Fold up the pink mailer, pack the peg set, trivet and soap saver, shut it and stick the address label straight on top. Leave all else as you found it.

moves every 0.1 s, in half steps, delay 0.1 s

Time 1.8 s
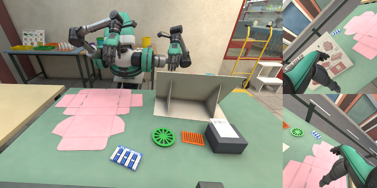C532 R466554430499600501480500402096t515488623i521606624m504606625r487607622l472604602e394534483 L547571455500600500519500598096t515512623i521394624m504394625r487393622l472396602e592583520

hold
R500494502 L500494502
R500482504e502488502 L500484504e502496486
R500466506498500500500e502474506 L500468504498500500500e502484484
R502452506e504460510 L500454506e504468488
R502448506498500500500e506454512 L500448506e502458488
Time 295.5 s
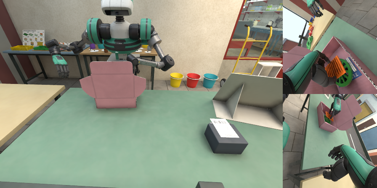C532 R359595472487598484578500437052t515514624i521581625m504581625r487581622l472583609e347570572 L459608437499595469600501501033t515486624i515420625m506455562r490457556l478458551e549582497

L502532502
L502524500
L500518500
L500514500
hold
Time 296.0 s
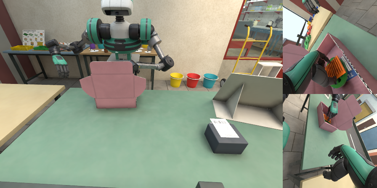C532 R359595472487598484578500437052t515514624i521581625m504581625r487581622l472583609e347570572 L459615437499595469600502501033t515486624i515420625m506455562r490457556l478458551e549584499

hold
hold
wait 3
L500498502
hold
hold
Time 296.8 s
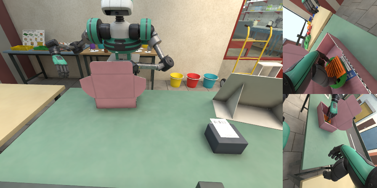C532 R359595472487598484578500437052t515514624i521581625m504581625r487581622l472583609e347570572 L459616437499595469600502501033t515486624i515420625m506455562r490457556l478458551e549584500

hold
L500502500
L500504500
L498504500
hold
L500502500
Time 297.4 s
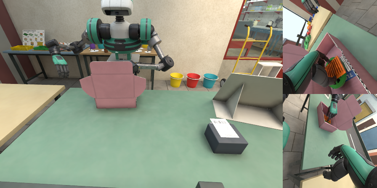C532 R359595472487598484578500437052t515514624i521581625m504581625r487581622l472583609e347570572 L459616437499595469600502501033t515486624i515420625m506455562r490457556l478458551e549584500

hold
Lt501485498i502514498
L500500500t500495500i500505500
L500496500t500501500i500499500
Lt500501500i500499500
Lt500502500i500498500
Lt500502500i500498500
L500496500t500506500i500495500m500501502r500501501l500501501
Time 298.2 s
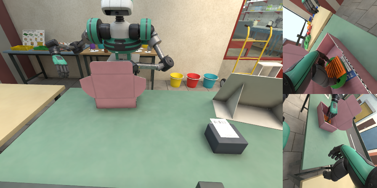C532 R359595472487598484578500437052t515514624i521581625m504581625r487581622l472583609e347570572 L459616437499595469600501501037t515488625i515418625m506455562r490457556l478458551e549584500

L500494500t500510500i500490500m500501506r500501502
L500490500t500513500i500488500r500502506l501502505
L500478500m500500506r500501504l501501504
L500464500m500500506r500503504l501502504
L500450502t501501500r500501505l500500504
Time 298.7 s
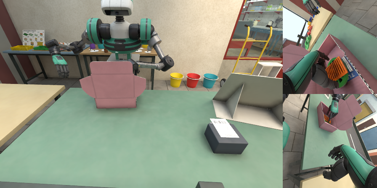C532 R359595472487598484578500437052t515514624i521581625m504581625r487581622l472583609e347570572 L459612437499595469600502501057t514503625i515404625m506456570r490459561l479460555e549583499

L500442502500500498500m500500503
L500432502l500500502
L498430502500498498500
L500452502
L500480502
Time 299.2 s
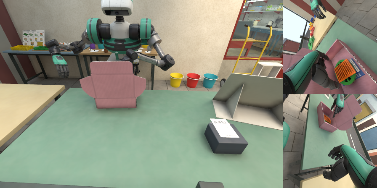C532 R359595472487598484578500437052t515514624i521581625m504581625r487581622l472583609e347570572 L459597437500595469600500502058t515503625i515404625m506456574r490460566l478461559e549580494

hold
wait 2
Rt500497501i499503501m500495499r501499500
Rt500489501i498512501m501482489r501485495l501494500
Rt500481500i496518500m501469472r501469480l504473493
Rt500479498i495518498m502471459r502463456l506458473
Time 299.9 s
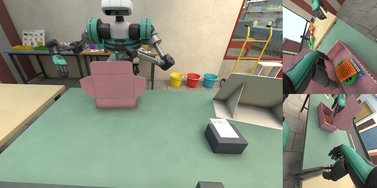C532 R359595472487598484578500437055t515509625i520586626m504573622r488576620l473582609e347570572 L459596438500595469600500502058t515503625i515404625m506456574r490460566l478461559e549579493

Ri498512497m500485466r502477454l505467457
Ri498506498m501495480r501493470l502486463
Rm501499492l500498482
Rm501499496r500501497l500500493
Rr500500498l500500496 B500500501
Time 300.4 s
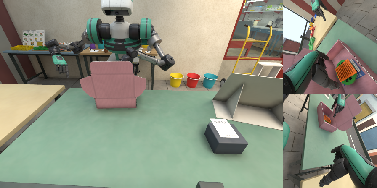C532 R359595472487598484578500437071t515488623i516604624m506544576r490540568l478539564e347570572 L459596438500595469600500502058t515503625i515404625m506456574r490460566l478461559e549579493

B499498511
B499495526
B498492537
B499492534
B499495521
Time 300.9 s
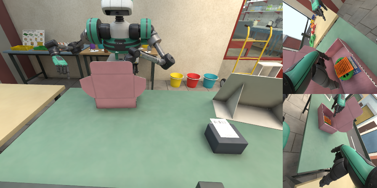C532 R362595466488598483581500442071t515488623i515606624m507544574r490540566l478539560e344570565 L464596438502595469600500508058t515503625i515404625m506456574r490460566l478461559e550579499

hold
hold
hold
hold
hold
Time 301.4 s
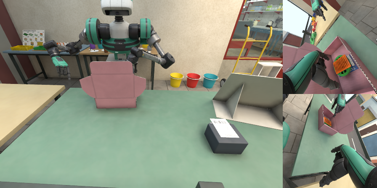C532 R364595463488598483584500445071t515488623i515606624m507544574r490540566l478539560e343570561 L468596439503595469599500511058t515503625i515404625m506456574r490460566l478461559e551579503

R520484486500498486500t501504501i500496501 L504496500502502504500t500496500i500505500
R545466475501498470500t500509501i499491501 L512492502506502508500t500491500
R557458467503498464500t500512501i499488501 L516492502508502510500t500496500i500505500
R555460467503498462500t500513500i500487500 L514492502508502510500t499497500i500505500
R555460467501496462500t500504501i500495501 L512492502508504510500i500503500
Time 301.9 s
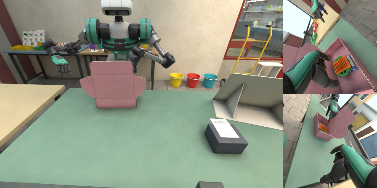C532 R372590459504599484583487446057t515497624i515596625m507543574r490540566l478539560e341570556 L469595439499596472599504510049t515496625i515409625m506456574r490460566l478461559e553579504

R553460467501496462500t500512500i501487500m500500498r500500498l501501498 L512490502508504510500t500492500i500508500m500500499r500500499l501500499
R555460467501498462500t500501500i500499500m499500500r501500500l501501500 L514490502508504510500t500498500i500501500m500501500r500500501l501500500
R555460467501498462500t500509500i500492500m500500499r500500499l501500499 L514490502508502510500t501495500i501506500r500499500
R555460469501498462500t500498500i500504500m500500501r500500501l500500501 L514492502508502510500t500502500i500497500m500500501r500500501l500500501
R555460467501496462500 L512492502508504510500
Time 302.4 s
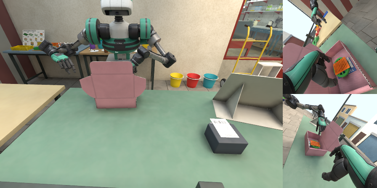C532 R387579450537592486576461448041t515508625i515584626m506543573r490540565l479539559e340571546 L472592440489597478599513508041t515492625i515416625m506457574r490460566l479461559e555578506

R555462467501498462500 L512492502508504510500
R555462467501498462500 L512492502508502510500
R557462467501498462500 L514492502506502510500
R557462467501498462500 L514492504506504510500
R557462467501498462500 L514492502508504512500
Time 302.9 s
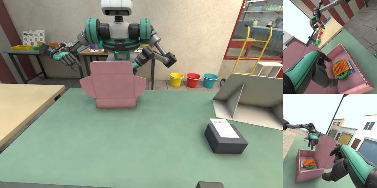C532 R402569442565575489561439449044t515507625i515587626m506544574r490540566l478539560e343575535 L475591441480597485598521506044t515494625i515413625m506456575r490460566l479461560e556579508

R557462467501498462500 L512492502508504512500
R557462465501498462500 L512492502508502510500
R555464459501498464500 L512492504508502510500
R543470439501498472500 L514504502508504510500
R530476417500500482500e540502421 L514516502508504510500
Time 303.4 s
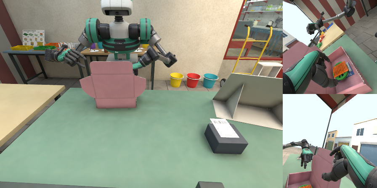C532 R418558433586550492540423450044t515507625i515587626m506544574r490540566l478539560e353584523 L478588442470595492595530505044t515494625i515413625m506456575r490460566l479461560e557579510

R516482400498502490500e536486411 L512526502508504510500
R508488402 L512528502508502508500
R503494436 L508520502
R501496476500502502500 L502508502502500502500
hold
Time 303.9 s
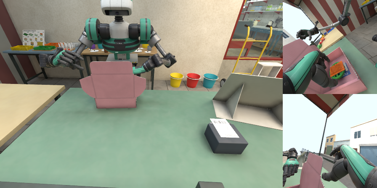C532 R424554412590542493533420450044t515507625i515587626m506544574r490540566l478539560e363582504 L481594442463593498593537505044t515494625i515413625m506456575r490460566l479461560e557581513

R496498502
hold
hold
Le480518502
L500498500e460534503
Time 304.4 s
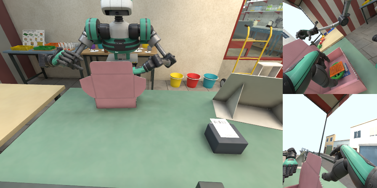C532 R423553411590543492534420450044t515507625i515587626m506544574r490540566l478539560e363582503 L480594443463593498593537505044t515494625i515413625m506456575r490460566l479461560e557581513

Le448542505
Le444540503
L498500500e446534501
Le466518499
hold
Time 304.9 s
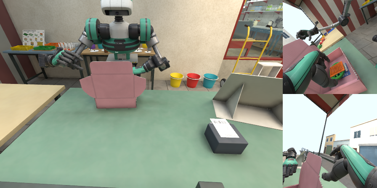C532 R423554411590543492534420450044t515507625i515587626m506544574r490540566l478539560e363582503 L480594443462593498592538505044t515494625i515413625m506456575r490460566l479461560e545590514

hold
L500500502500502500500
hold
R504504502 L500504500
R516516504 L500518500
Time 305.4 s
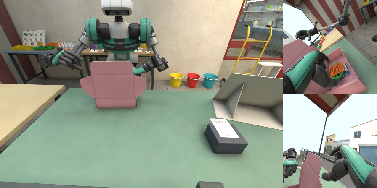C532 R423554411590543492534420450044t515507625i515587626m506544574r490540566l478539560e363581503 L480594443463593498593537504044t515494625i515413625m506456575r490460566l479461560e543591514

R530526505 L500532500500498500500
R536532505 L500536500
R536532505 L502530500
R536532507500498498500 L500526500
R532528507 L500524500
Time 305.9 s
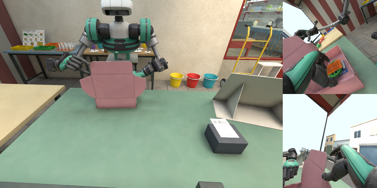C532 R431561413590543492534420450044t515507625i515587626m506544574r490540566l478539560e366585505 L480600442462593498592538505043t515493625i515413625m506456575r490460566l479461560e543592516

R518518502
R506506498 Lt500503500
L496522500
Lt500505500
Lt499506500
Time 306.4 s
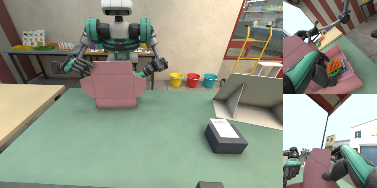C532 R434564414590542493534420450044t515507625i515587626m506544574r490540566l478539560e368587506 L481601442464593498593536505041t515491624i515413625m506456575r490460566l479461560e543592516

hold
R500500496494490500500 L498522502t499507500
R502500496486478502500 L498524500
R504498494480468502500 L498526500t500508500
R504498494480464502500
R502500500478466500500 Lt500509500
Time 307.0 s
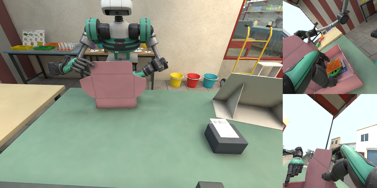C532 R435563414590543501540416462044t515507625i515587626m506544574r490540566l478539560e371585500 L481601442465593497593536505041t515491624i515413625m506456575r490460566l479461560e544592516

R502500506476468499500 Lt500510500
R502502514472470499500 Lt500511500
R500502518470472497500t500498500
R500502518470472499500t499505500i500494500m500500499r500500499l500500499 Lt499512500
R502504516470472501500t498513499i501486499m500500497r500500497l501500497
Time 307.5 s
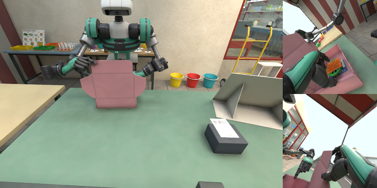C532 R435563418589544515545411495044t517506625i515588626m506544574r490540566l478539560e377578490 L481601442465594497593535505041t515491624i515413625m506456575r490460566l479461560e544592516

R502504514470474503500t498520498i502478498 Lt500513500
R502506514470476505500t497515498i502484499m500500497r500500497l501501497
R504508514468476509500t495503499i502495500m500500497r500500497
R506510512466478513500t494493501i501503501m500500497l500500498 Lt500513499
R506510510466484517500t493490501i502505501m500500497r500500497l500500498
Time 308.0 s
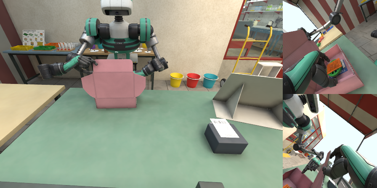C532 R435564423583551521545415528020t523524624i514575625m506544570r490540562l479540556e380573484 L481601443465594497593535505041t515491624i515413625m506456575r490460566l479461560e544592516

R508512510468490523500t492488501i501506501m500500497l500500498e482486498 Lt500514499
R508514508467494527500t492486501i502507501m500501498r500501499l500501499
R508514506467498529500i502506500m500500501 Lt501513499
R508516504469502531500t492485501m500500503r500501502l500500502
R508518504473506533500t493485501i502503500r500500503 Lt502513499
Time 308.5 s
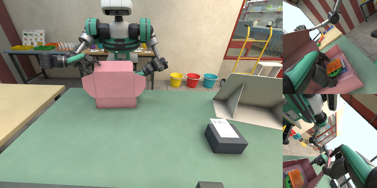C532 R436566427571570510556436553024t523524624i513582625m506544566r490541559l478541554e377570483 L480601443465593497593536505042t514492624i515413625m506456575r490460566l479461560e543592516

R508518502473510533500t493485501m500500503l501499502 Lt503513499
R510518502475512531500i501502500r500500502l501499502 Lt504512499
R510518500475514531500m500500502r500500502
R508518498477516532500m500500502 Lt503511500
R508518494477518532500l500500501 Lt502510500
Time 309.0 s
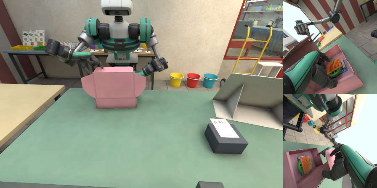C532 R436569428549586487574467559037t518513625i514586625m506544571r490541563l479539557e370569486 L481601442465593497593536505042t515492623i515413625m506456575r490460566l479461560e543592516

R508516492479520532500r500500501 Lt503510500
R510516490481522532500m500500501l500500501 Lt504510500
R510514490483522532500 Lt504509500
R484496496489516524500
R448474503494510512500t500498500 L498524502
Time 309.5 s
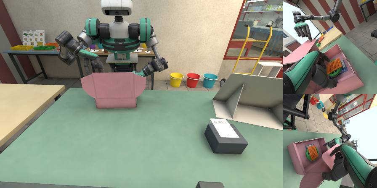C532 R437572426521591466587498549041t515509625i514586625m506544573r490541564l479539558e367568487 L481601442465593497593536505042t516491623i515413625m506456575r490460566l479461560e543592516

R418468500498504504500i501500501m500500502r500500502l500500501 Lt504509500
R404476492i501499501
R426490486m500500501
R466498489i501498500 Lt503508500
Lt503507500
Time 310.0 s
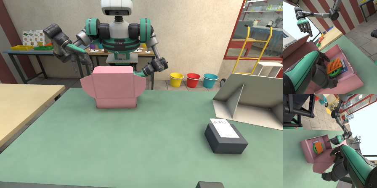C532 R419566425515591462589504545043t515507625i515588626m506544574r491541566l479539559e358563491 L481601442465593497593536505042t516492623i515413625m506456575r490460566l479461560e543592516

R502500498 Lt503506501
hold
Lt503506501
R498506492504500494500 L498508502
R496512484506498488500 L500486502500502504500
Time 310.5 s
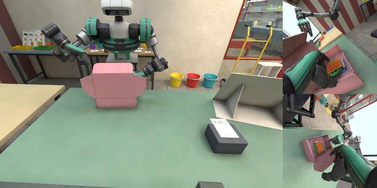C532 R418566425515591463589504545043t515507625i515587625m506544574r491541566l479539559e358563491 L481601442464593497593536505041t516491623i515413625m506456575r490460566l479461560e543592516

R496516480508498482500 L518458492494508506500t504506501
R496514482510498482500 L546432479486514506500t499502501
R496514484510496482500 L569424471480520504500t497498501
R498516484508496482500 L575428468476524504500t496497500
R498518484508496482500 L573434462474526503500
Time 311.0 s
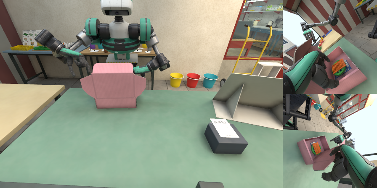C532 R418569421528591470588488547043t515507625i515587625m506544574r491541566l479539559e360565490 L488590439462592493592538493046t517496624i515413625m506456575r490460566l479461560e546588511

R500520484510498482500 L565440457474526501500t499499500
R504518486510498480500 L549446451474526501500e517442444
R510520488510498480500 L535454443474526501500e515434442
R516522490508496482500 L511472440482522504500e503440446
R524524491508496482500 L485494444492514510500e481460452
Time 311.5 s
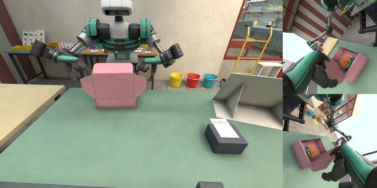C532 R419574418544587479583470547043t515507625i515587625m506544574r491541566l479539559e364568489 L503575427457588481586534463044t515494624i515413625m506456575r490460566l479461560e551574498

R532526493510498482500 L459518461502508516500
R538526495510498482500 L444530481506504520500
R530520499506498488500 L454528495506502516500
R516510502502498494500 L478514500504500508500
hold
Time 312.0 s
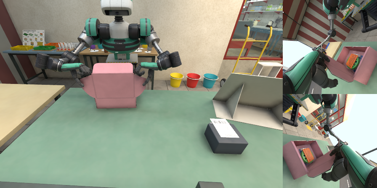C532 R427579416557581487576454546043t515507625i515587625m506543572r491541566l479539559e371571487 L493578418444582485578545456044t515494624i515413625m506456575r490460566l479461560e544572491

L498502502500500500500
Rm500501504 L498502500
hold
hold
R502506500504510498500m499501505 L498504500504490502500
R502508502510524496500 L500506502510476504500
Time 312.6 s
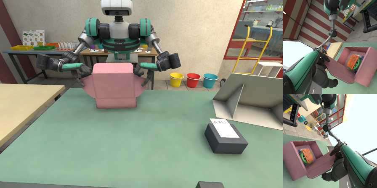C532 R428579417558581487575454547043t515507625i515587625m507543572r491541566l479539559e371571487 L493578419443581485577546456044t515494624i515413625m506457574r490460566l479461560e544572491

R502510506516534494500m500501505 L500508504516468506500
R502512508516536492500m500500505e473530547 L500508506516464506500
R502514508516536492500m500500505 L500508508516462508500
R502514510514538494500t501499499m500500505 L498508510514462508500
R504516514514538494500 L498510512512462506500m500500501
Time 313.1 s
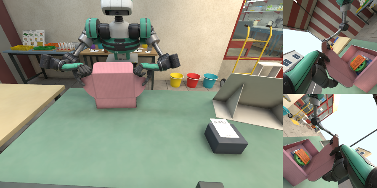C532 R427579418558579481581445520044t514507625i515587625m506544574r491541566l479539559e365577496 L493578420443579479582555483044t515494624i515413625m506456574r490460566l479461560e547579500

R506516514512538492500m500499504 L496510514512462506500i499499500
R508518514514538490500t503500500 L494510514512462508500
R510518514514538490500 L490510512514460510500
R510518512514538490500t505501501m500498503 L488510510512460510500i497499499m499501501
R512520512514536488500t506501501 L486510510512462512500
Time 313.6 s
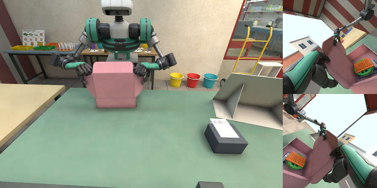C532 R428579421556577470578439488045t512505624i515587625m506545575r491541566l479539559e360584511 L493579423445578469578561515045t515494624i517413626m506455574r490460566l479461560e550587514

R514522510512536486500t507502501 L486510510510462512500i496499499m500502501
R516516510508536486500m500499502 L484510508508462512500i496498499
R516514510504538488500t501500500i499501500m500499501e493512556 L484512510504460510500
R518512510498538490500t498500500m500498500e499514556 L484512508498460508500i496496500m500501499
R518512510494538492500m500499498e515524554 L482512508494460506500i497495500
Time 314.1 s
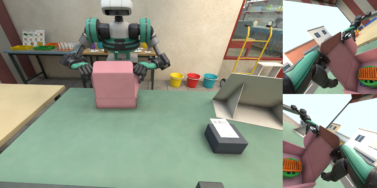C532 R430581423553574459562433459043t518507625i516587626m506543578r491541566l479539559e357588524 L491579426448574457561567542043t515494624i515415625m506457575r490460566l479461560e549593528

R520510510492538494500i499501500 L482512508492460506500
R520508508492540494500t499499500m500500498 L480510508492462508500
R518508506490540492500i499502500 L480508506492462508500i500496500
R514506502490534492500 L482506506492466508500
R510504502494526494500m500500499 L486506504494474506500i501496500
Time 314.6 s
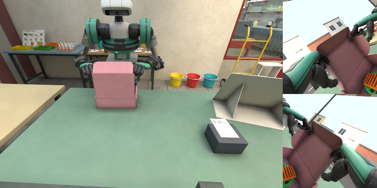C532 R433582425541567438540426446043t515506625i515586626m506543576r491541566l479539559e369597538 L488581427461567437539574555044t515494624i513413625m506457574r490460566l479461560e538601543

R504502498498506500500 L494504500498494500500e498500508
R496500496504482506500i499502499m500500498 L506502496504518496500i502499500e573478474
R492498492508466510500 L514500492508532492500t500493500i501506500m500499499r500500499l500500499
R488498492512462510500e387434438 L518498490512536490500t501486500i502514501m500500497r500500497l500500498
R486500492510462510500i501499501m499501500e409432442 L516498488510538488500t500501500i500502500m500500499r500500499l500500499
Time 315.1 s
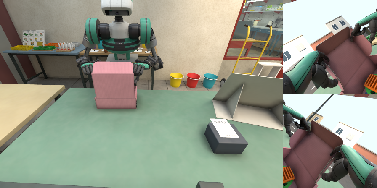C532 R433582425542567439542426447044t515506625i514588625m507543574r491541566l479539559e367596537 L487581427461567437539574555043t515492624i515411625m506457574r490460566l479461560e541599542

R486500492508462510500e435440445 L516498488508538490500i500496500m500500502r500500501l500500501
R488500490506460510500i501499500e465458447 L516498488506538490500t500508500
R488498488504460510500 L514498488506538490500m500499503
R486490496504466508500 L516488494504532492500t500501500
R480480504502476506500 L520478502502524494500
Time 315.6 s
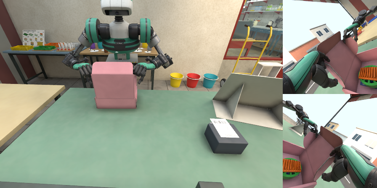C532 R430581423552574458564434461044t515506625i515587625m506544574r491541566l479539559e353583523 L491580425450575457562566542044t515493624i515413626m506457574r490460566l478461560e556589528

R472470511502486500500m501500501 L530468513502514502500
R462464517502494492500 L538464517504506510500
R454466515506498482500 L546466515506502518500m500500499
R448470511507500474500 L552472511505502524500
R460482503506500478500 L540482505506502522500
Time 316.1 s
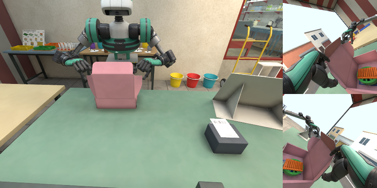C532 R422574426559573467566432467044t515506625i515587625m507544574r491541566l479539559e351581523 L499573428442573465564568535044t515494624i515413626m506456575r490460566l478461560e559586526

R482492500 L520492500
hold
hold
hold
hold
R498500490504502484500 L500500486504500514500
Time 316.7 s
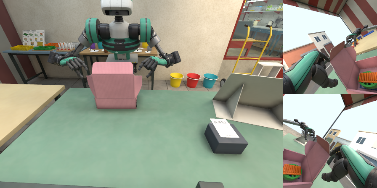C532 R417572426566568469559427466044t515506625i515587625m507544574r491541566l479539559e351583525 L504571429435568467558573536044t515494624i515413626m506456575r490460566l478461560e558587527

R498500480509504470500 L501500472509500530500
R499500472513506462500 L501500464513500538500
R501498472513506462500 L501500464513500536500
R504498476511506464500 L497500468511498534500
R512498482511508470500 L487500474511496530500
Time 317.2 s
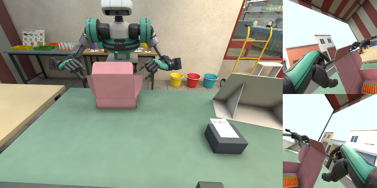C532 R417571422580553471539418458044t515506625i515587625m507544574r491541566l479539559e358588523 L503570422420554472540581542044t515494624i515413626m506456575r490460566l478461560e551590523

R532500493510514480500 L468500489512490518500
R552500503512516492500 L448500503512486506500
R562502509512506506500e480488504 L440502511510494492500
R560500509510494518500e466472479 L440500513508506482500
R552504509508486522500t501501500e471470465 L448502511506516478500
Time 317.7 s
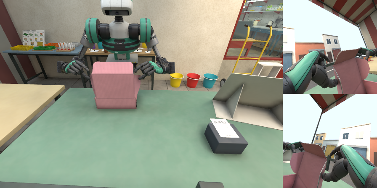C532 R427571420583546469525419447045t514506625i515587625m507544574r491541566l479539559e362591525 L494570420416546472527581552045t514494624i515413626m506456575r490460566l478461560e547593523

R544506513504480520500e485476466 L458506515502520480500
R529510525494476514500 L473510525492524488500t502499500
R517512534484472506500 L485512536484528496500
R507520544478472498500 L493520546480528504500
R503524550476472492500 L497524550478526510500
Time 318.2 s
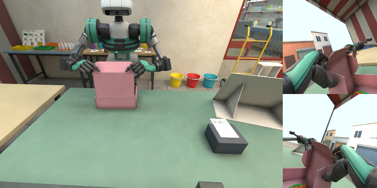C532 R436573425580557482545423455045t514506624i515587625m507544574r491541566l479539559e359587519 L485572426419557485547577543045t514494624i515413626m506456575r490460566l478461560e549590519

R501532552476474490500t502502499 L499532552478526512500t503499500
R501536550478472490500t502502500 L499538550478528510500m500501500
R501542546478472494500m499500500 L499546544478530508500
R501548540478470498500t502502500 L499552540480530504500
R499554534480468502500t502502500i500498501 L499556534482532500500t502498501
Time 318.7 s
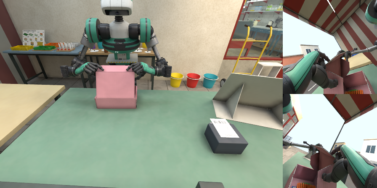C532 R436580439587549490547413483045t515506624i515588625m506544574r491541566l479539559e366593524 L485578439413549493548587514045t515495624i515413626m506456573r490460566l478461560e544594523

R499554530480468504500 L501556530480532498500m500501502
R497554526480468506500 L503556524480532496500t501497501
R498550522480470506500i500500499m500499501 L504552522480530494500t500497500
R498532514486480504500 L502534514488520496500
R500514504i500501500m501500501
